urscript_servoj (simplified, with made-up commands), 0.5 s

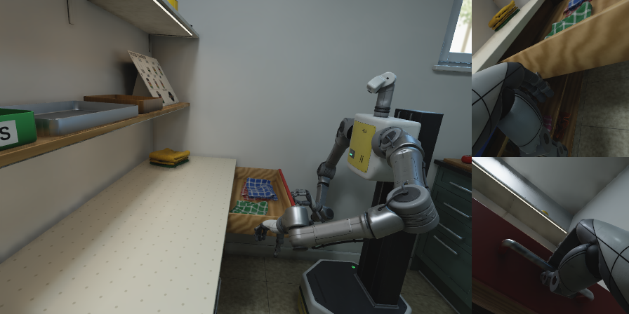R joints 2 37 -75 87 -113 -97 131, 372 -165 714, 100 -3 -7, 7 0 100, 0, tips 18 45 133, 19 54 133, 7 51 133, -11 55 130. L joints 32 71 -63 90 -58 27 113, 555 303 705, 8 -11 -99, -54 83 -14, 78, tips 11 -4 134, 25 -98 135, 7 -98 135, -11 -99 131. Torso joints 644. Base. Camera 722 1230 1313, -1 -97 -26, -100 -1 7
right: servoj([0.0377, 0.6406, -1.3077, 1.5124, -1.9692, -1.6941, 2.2853])
right: rq_move(255)
right: set_thumb([0.018, 0.045, 0.133])
right: set_index([0.019, 0.054, 0.133])
right: set_middle([0.007, 0.051, 0.133])
right: set_ring([-0.011, 0.055, 0.130])
left: servoj([0.5656, 1.2356, -1.1047, 1.5740, -1.0074, 0.4695, 1.9645])
left: rq_move(63)
left: set_thumb([0.011, -0.004, 0.134])
left: set_index([0.025, -0.098, 0.135])
left: set_middle([0.007, -0.098, 0.135])
left: set_ring([-0.011, -0.099, 0.131])
set_torso([0.644])
set_base([0.000, 0.000, 0.0000])

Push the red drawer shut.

right: servoj([0.0736, 0.6327, -1.2861, 1.4921, -1.9377, -1.6633, 2.3041])
right: set_thumb([0.021, 0.074, 0.118])
right: set_index([0.021, 0.040, 0.126])
right: set_middle([0.006, 0.045, 0.129])
right: set_ring([-0.011, 0.053, 0.129])
left: servoj([0.5674, 1.2333, -1.1059, 1.5711, -1.0076, 0.4706, 1.9650])
left: rq_move(62)
